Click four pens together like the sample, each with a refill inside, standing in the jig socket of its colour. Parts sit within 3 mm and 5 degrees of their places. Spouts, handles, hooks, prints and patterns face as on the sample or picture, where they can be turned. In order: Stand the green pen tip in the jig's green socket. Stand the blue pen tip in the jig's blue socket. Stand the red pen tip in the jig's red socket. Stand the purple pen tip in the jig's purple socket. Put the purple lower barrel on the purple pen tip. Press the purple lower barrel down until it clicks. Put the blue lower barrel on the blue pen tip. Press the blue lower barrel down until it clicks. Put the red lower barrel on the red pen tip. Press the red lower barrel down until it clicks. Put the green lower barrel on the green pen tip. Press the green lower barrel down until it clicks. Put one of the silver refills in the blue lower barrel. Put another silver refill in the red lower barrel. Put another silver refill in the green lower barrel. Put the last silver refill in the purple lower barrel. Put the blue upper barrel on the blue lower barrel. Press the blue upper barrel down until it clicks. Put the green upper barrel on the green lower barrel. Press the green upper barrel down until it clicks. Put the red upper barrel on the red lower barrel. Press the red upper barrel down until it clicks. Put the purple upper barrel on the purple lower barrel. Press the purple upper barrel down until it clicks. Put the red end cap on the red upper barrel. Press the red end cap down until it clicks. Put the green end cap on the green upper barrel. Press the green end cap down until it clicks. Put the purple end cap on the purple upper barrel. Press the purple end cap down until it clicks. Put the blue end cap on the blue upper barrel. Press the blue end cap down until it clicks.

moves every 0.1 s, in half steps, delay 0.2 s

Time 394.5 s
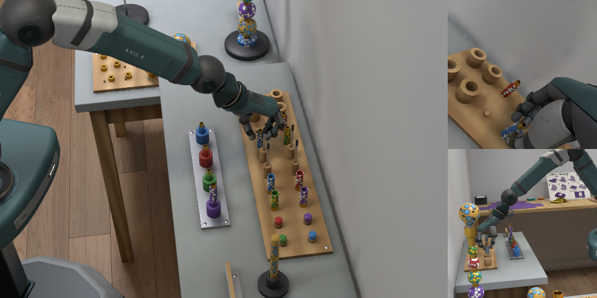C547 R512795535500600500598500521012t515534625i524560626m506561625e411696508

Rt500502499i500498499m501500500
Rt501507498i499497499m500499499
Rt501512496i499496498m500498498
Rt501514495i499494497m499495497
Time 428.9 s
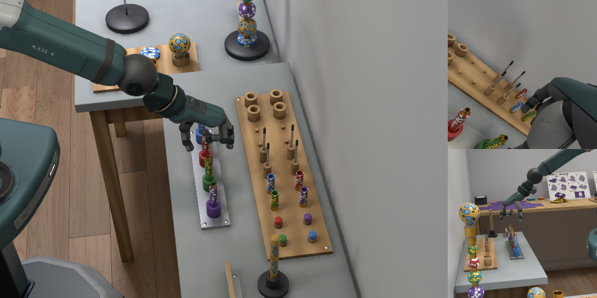C547 R486772506505600500600495503036t515514624i515585625m506544574e375684499

R517492512501498494500t500508500i500488500
R520494514501496494500t500508500i500488500
R522496515501496494500t500509500i500488500
R524496515t500501499i500497499
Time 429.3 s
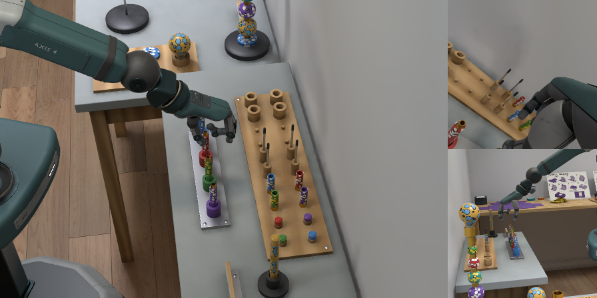C547 R490770508510600501599490505019t515524625i515571626m506543574e376684499

R526496517500496500500t500501500i500498500
R526498519500496500500t500502499i500497499
R526500517500496500500t501509498i501490498m500500498
R528500517t500501500i500499500m500500499
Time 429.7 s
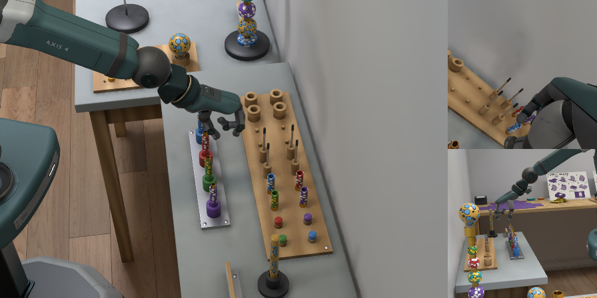C547 R496769512511599501599489507012t515527624i515565625m506544574e381685500

R528500517500496500500t500501500i500499500m500500501
R526502519t499496501i499503501
R526502519500498498500t500501500i500499500m500500501
R526504517500498498500t500499501i500501501
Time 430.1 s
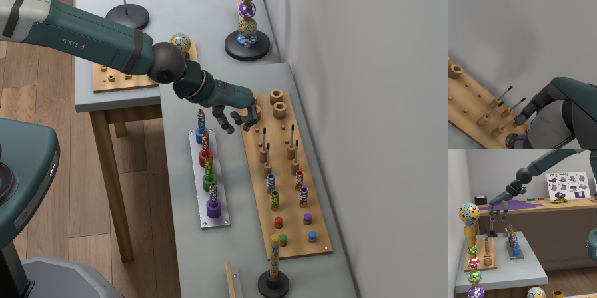C547 R502770516510599501599490510008t515530624i516562625m506543574e388686501

R526506517500498500500t500503500i500498500
R526506517500498500500t500500501i499500500
R524508517500496500500t500501500
R522508517i500501500
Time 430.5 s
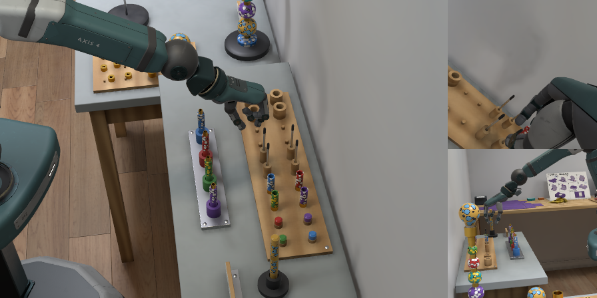C547 R508771519510599501599489512007t515531624i515561625m506543574e394687502

R520510514
R517512510500498498500
R513514508
R509514507
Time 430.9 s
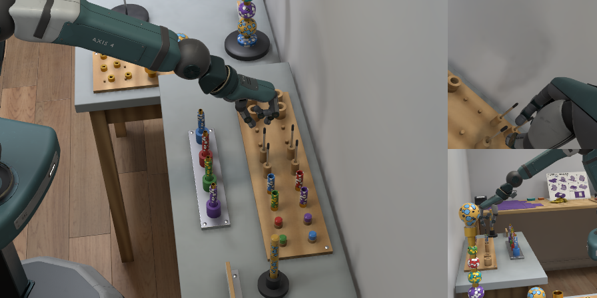C547 R512773522511599501598489514007t515531624i516562625m506543574e399689503

R506518505
R504526502
R500528500
R500520500
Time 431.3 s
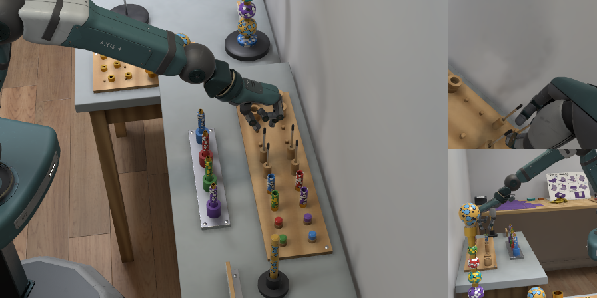C547 R514777523511599502598489514007t515531624i516562625m506543574e402690503

R500508500
R500502500
hold
hold
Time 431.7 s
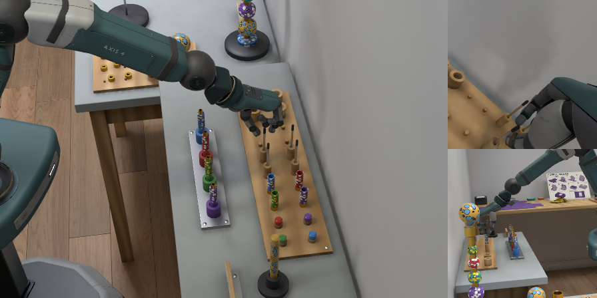C547 R514780523511599502598489514007t515531624i516562625m506543574e403691504

Rt500502500i500499500
R500500502t500504499i500497499m500500498
Rt500505500i500496500m500500499
Rt500504500m500500501
Ri500497501m500500501
Rt500504500i501496500
Rt500504500i501495500
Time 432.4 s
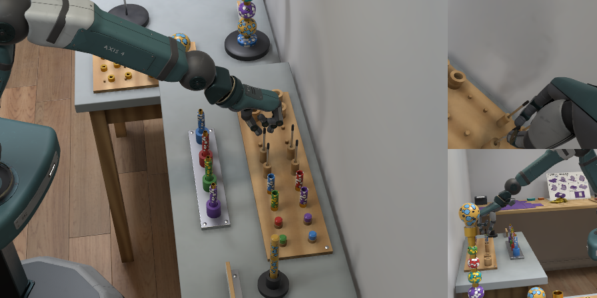C547 R514780524511599502598489514000t515536624i516559625m506543574e403691504

Rt500504500i501494500
Rt500501499i500498499
R500498500t500503499i500496498m500500497
R500488500t500505498i500496498
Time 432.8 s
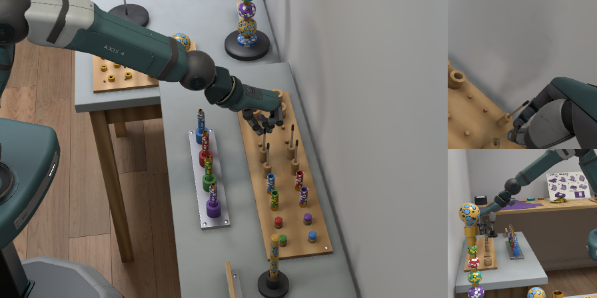C547 R514780524511599502598489514000t515538625i516556627m506543574e403691504

R500474500t500507499i501494499m500500497
R500458500m500500497
R498446502
R481440508500498500500
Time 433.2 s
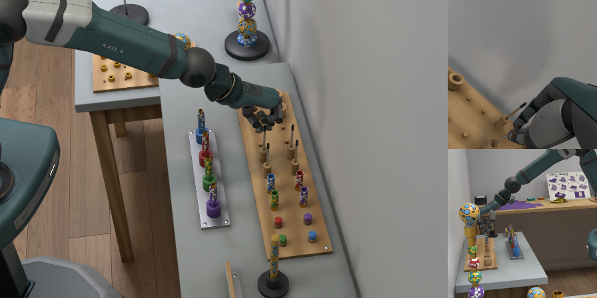C547 R514776524511599502598489514000t515539624i516555626m506544571e401690503

R464436516500496500500
R445440524500492502500
R432446530500490502500
R425456536500490500500
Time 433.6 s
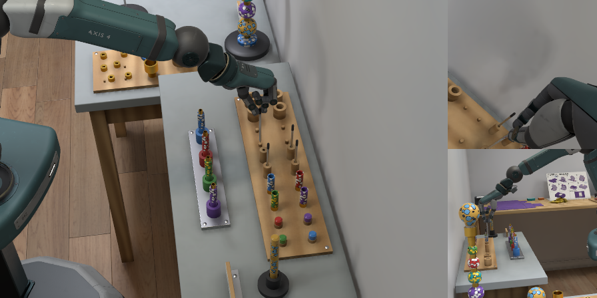C547 R509763526511599502598488516000t515539625i516555626m506544569e390686503

R423462538500490500500
R421470537500488502500
R425478536500488502500
R438496531500490502500
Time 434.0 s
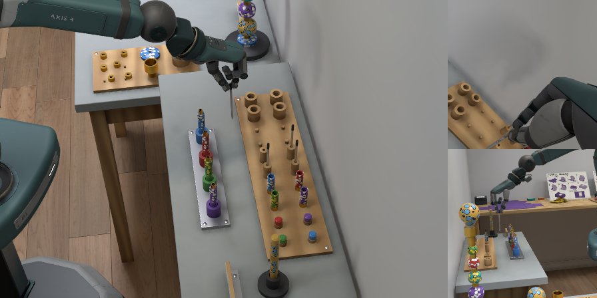C547 R492753533511599503596488524000t515539625i516555626m506544569e374684500

R455510523500492502500
R478514514
R493512507t502505498m500500499
R500510504
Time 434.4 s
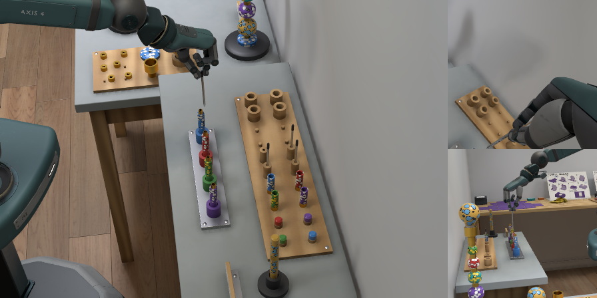C547 R480753539511599503594489531000t515539625i516555626m506544569e367684498

hold
hold
R500500500
hold
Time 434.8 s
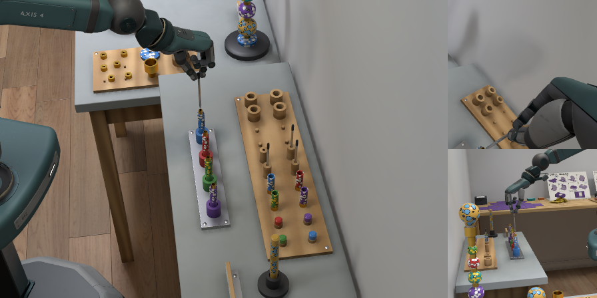C547 R480755539510599503595490531000t516538625i516555626m506544568e367684498

hold
R500504502500500498500
R502510504
R502516504500500500500
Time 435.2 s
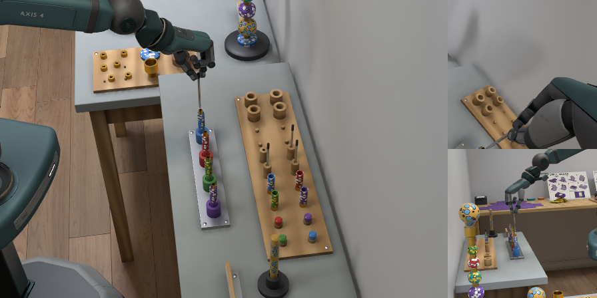C547 R480755539510599503594489531000t516538625i516555626m506544568e367684498

R500520502
R498514500
hold
hold
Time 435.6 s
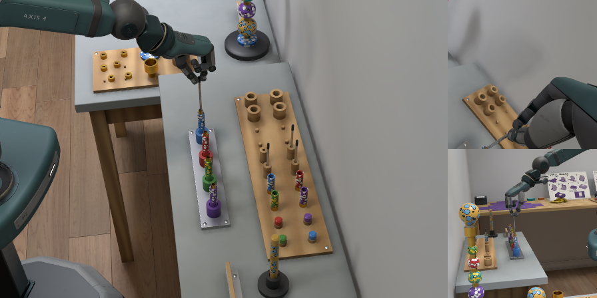C547 R480759540510599504594489531000t516538625i516555626m506544568e368684499

hold
R500512500
R500526498
R500538498
R500548496
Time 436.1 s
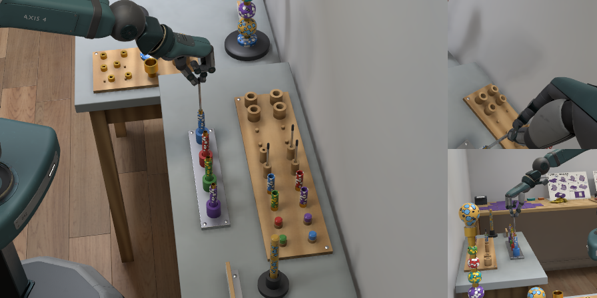C547 R480760540510599504594489531000t516538625i516555626m506544568e369684499

R500552498
R500550500
R500540500
R500528498
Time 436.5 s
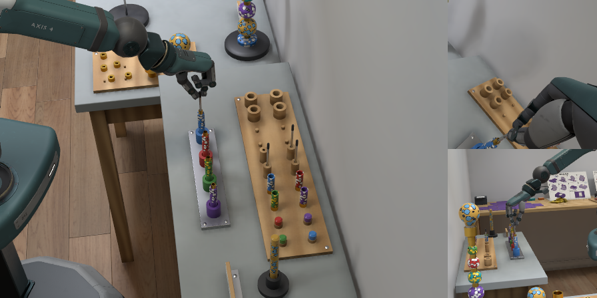C547 R480771539510599503594489531000t516538625i516555626m506544568e374684500

R498514498
hold
hold
hold
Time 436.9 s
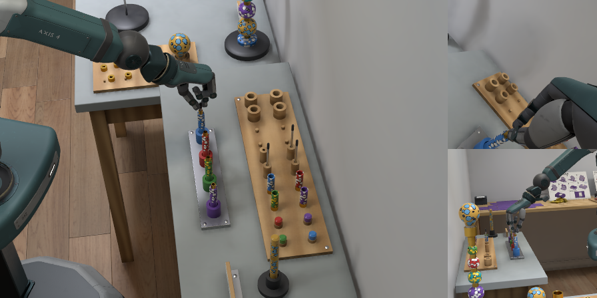C547 R480776539510599503594489531000t516538625i516555626m506544568e375684501

Rt500504499i500496498
Rt500501500i500498500
Rt500499500i500501500
Rt500497500i500503500
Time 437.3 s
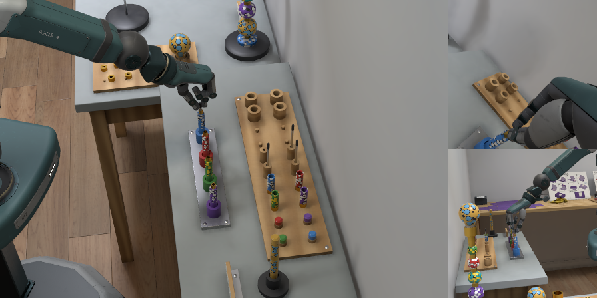C547 R480776539510599503594489531000t516538625i516555626m506544568e375684501

Rt500495500i500505500
Rt500494499i499507499m500500502
Rt500497500i499504500
Rm500500502
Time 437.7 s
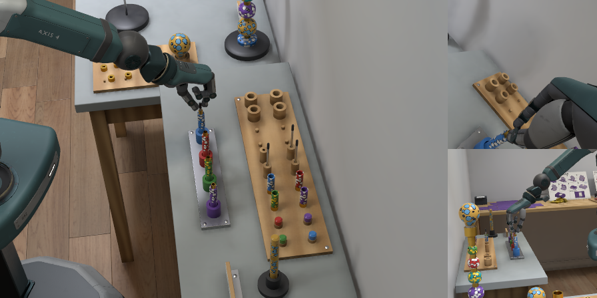C547 R480776539510599503594489531002t516534625i516558626m506544568e375684501

R500496500t500499500i500502500m500500502
R502482500m500500502
R504468498m500500502
R518460486500504500500m500500502
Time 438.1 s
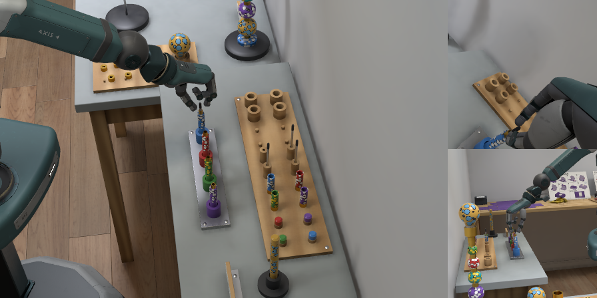C547 R480775539510599503594489531006t516532625i516562626m506544571e375684501

R537460472500510500500m500500502
R557472456500514500500
R573486444500516500500
R580498437500518500500i500499500
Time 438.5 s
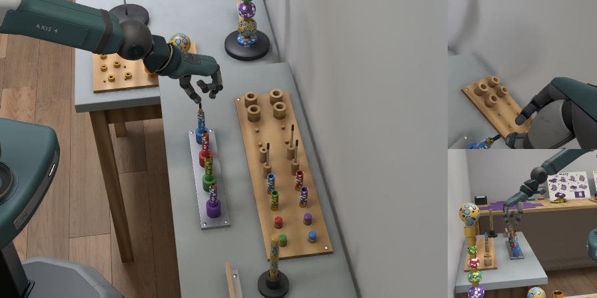C547 R486767535511599503596489526007t516531624i516563626m506544574e376684501

R580508435500516500500
R578516434498514498500
R576526438500514498500
R562538447500512500500
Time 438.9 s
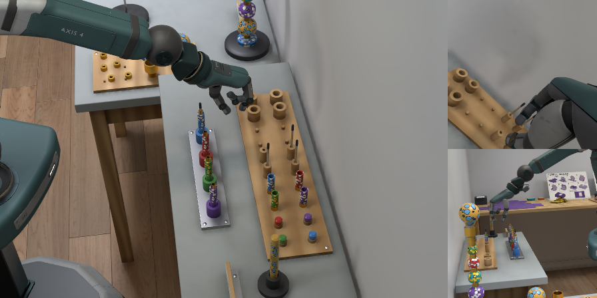C547 R503767523510599502598490514007t516531624i516562626m506544574e390686502

R547548459500508498500
R527546477
R507538491
R498522496
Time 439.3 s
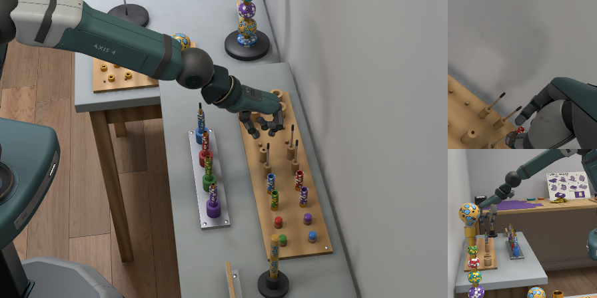C547 R515776513511599501599489507007t516531624i516562626m506544574e402690501

R498510498500500500500
hold
hold
hold
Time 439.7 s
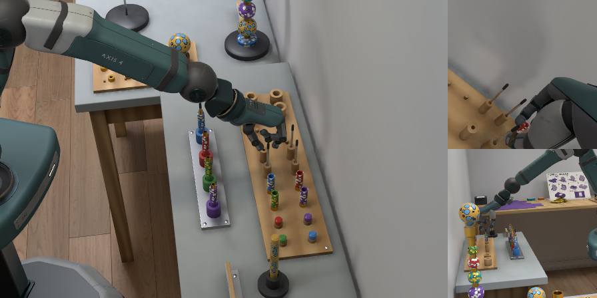C547 R515780512511599501599489506007t516531624i516562626m506544574e403691501

R502500500t500503499i500496499
R502500502t500504499i500495499m500500498
Rt499504500i500495500m500500501
Ri500497501m500500501
Rt500502501i501496501
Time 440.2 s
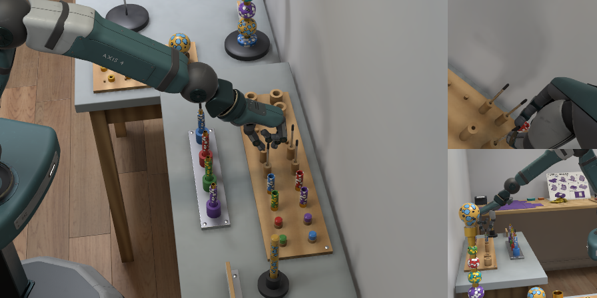C547 R516780513511599501599489506001t515535624i516558625m506544573e403691501

Rt500503500i501494500
Rt500504500i501494499
R500498500t500502500i500497499
R500488500t501504499i501494498m500500498
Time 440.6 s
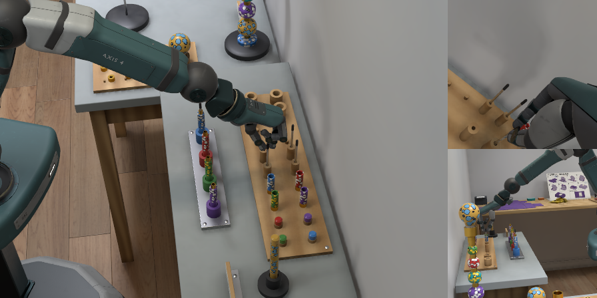C547 R516780513511599501599489506000t515536625i517554626m506544575e403691501

R500474500t501505498m500500497
R500458500t501506498m500500497
R498448500t500505499m500500497
R483440504500498500500
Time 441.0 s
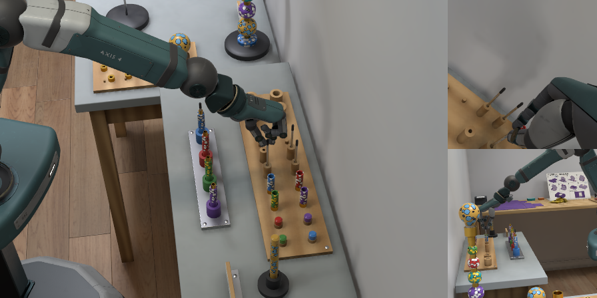C547 R516775513511599501599489506000t515537624i517553626m506544572e401690501

R465436510m500500497
R446440516500496500500
R435448519500494502500
R427456522500494502500
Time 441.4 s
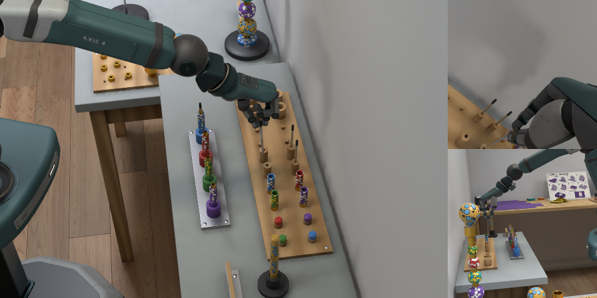C547 R509761515512599501599488508000t514537625i517553626m506544569e390686501

R425460524500494500500
R423468523500492500500
R425480524500492502500
R439496519500494502500
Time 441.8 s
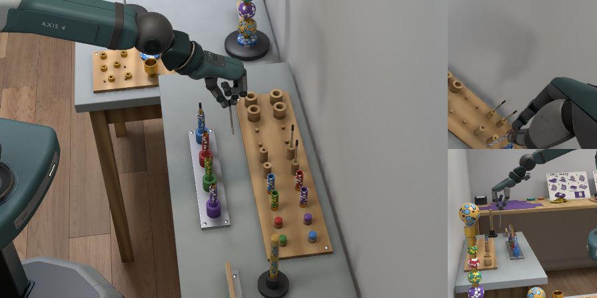C547 R492752519512599501598488513000t514537625i517553626m506544568e373684499

R458510513500496502500t502505498
R481516508
R495514506
R500508502
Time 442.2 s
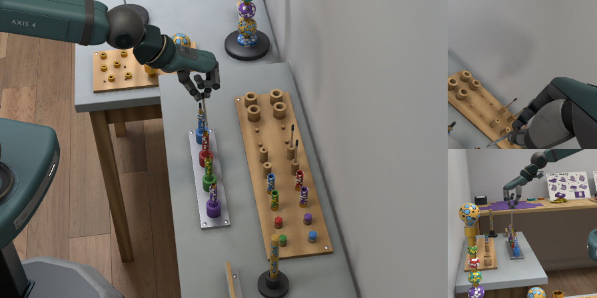C547 R483753522511599502598489517000t515537624i517553626m506544568e365684498

R500504500500500500500
hold
hold
hold
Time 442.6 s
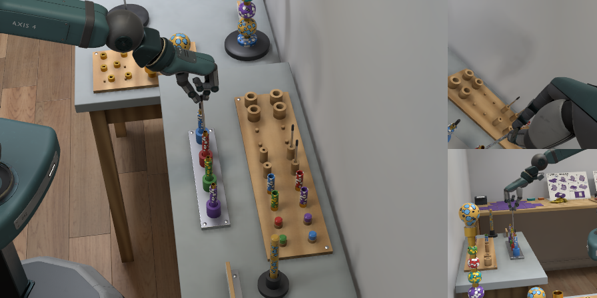C547 R483755522511599502598489517000t515537624i517553626m506544568e365684498

R500500502
R502502504
R502504504500498500500
R502508504
R502516502
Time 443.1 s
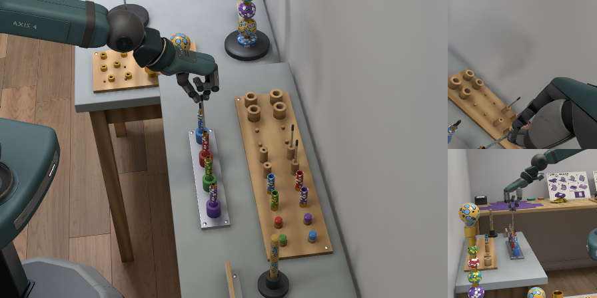C547 R483755523511599502598489517000t515537624i517553626m506544568e365684498

R500520502
R500512500
R500504500
hold
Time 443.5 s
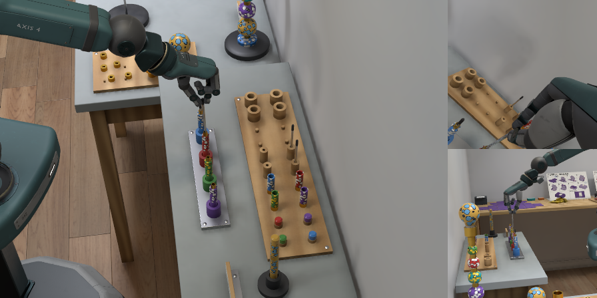C547 R483758523511599502598489518000t515537624i517553626m506544568e367684498

hold
R498512500
R498524498
R501538494500502500500
R501548492
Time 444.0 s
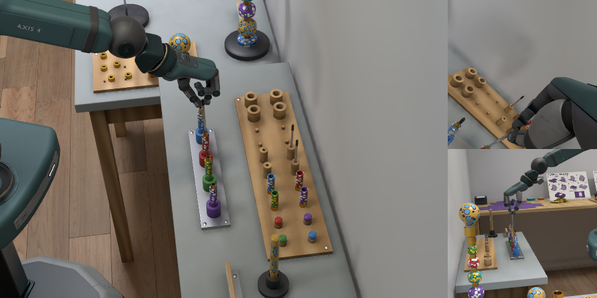C547 R483760523511599502598489518000t515537624i517553626m506544568e367684499

R500552496
R500550498
R500540500
R498528500
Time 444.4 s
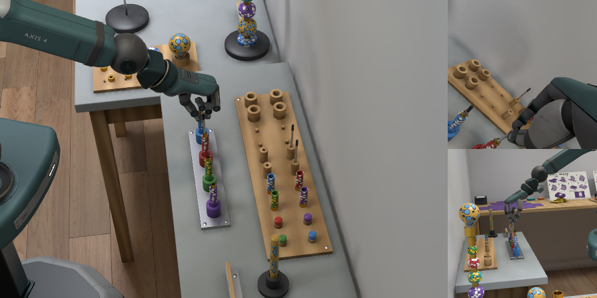C547 R483771522511599502598489517000t515537624i517553626m506544568e372684499

R498514500
hold
hold
hold
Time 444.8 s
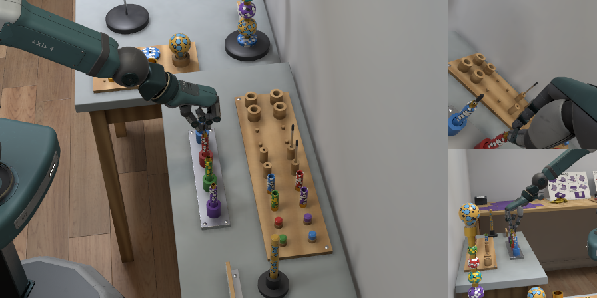C547 R483776522511599502598489517000t515537624i517553626m506544568e374684500

Rt501503499i500498499
Rt500501500i500499500
Rt500498500i500502500
Rt500495500i500504500
Rt500494500i499507499m500500502
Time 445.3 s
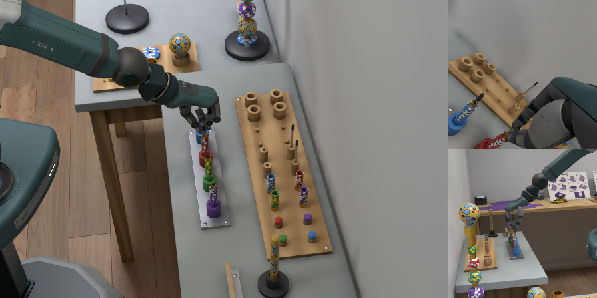C547 R483776522511599502598489517000t515536624i516554626m506544568e374684500

Rt500495500i499510498m500500504
Rt500499500i499506499m500500504
Rt500502500
R500490500t500501500i499502501m500500502
